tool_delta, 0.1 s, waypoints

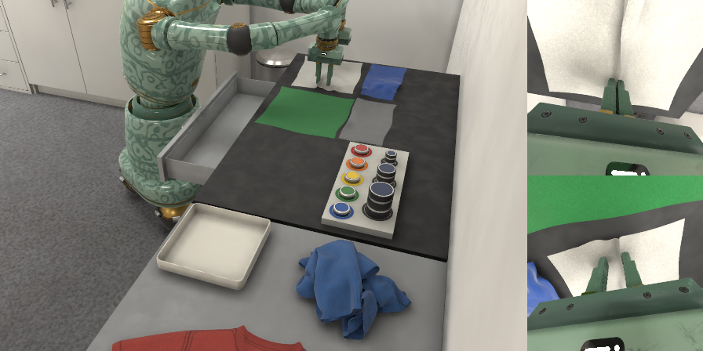R 199 756 1507, -1 100 -1, -94 0 33, 25. L 249 760 1678, 1 100 0, -94 0 33, 2. Base. Camera 1553, 0 61 79, 100 0 0

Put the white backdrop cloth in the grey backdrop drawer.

R500498506500500500500 L499500503501499500498 B499500500
